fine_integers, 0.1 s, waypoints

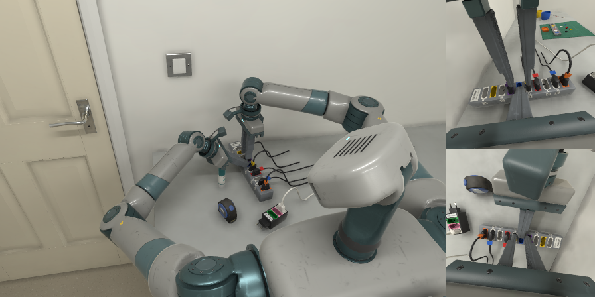R 672 -31 933, 1 -1 -100, 99 12 1, 24. L 675 -27 877, 10 -77 -63, -99 -12 -1, 0. Base. Camera -206 301 1741, 74 -20 -65, -25 -97 2
67154,-3078,93250,20817,23398,26,2358,67477,-2714,87666,18042,-16109,8655,0,0,0,0

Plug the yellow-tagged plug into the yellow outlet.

65648,-5500,90867,20859,23484,4,2358,67295,-2676,85903,18263,-16166,8370,21,1,26,9
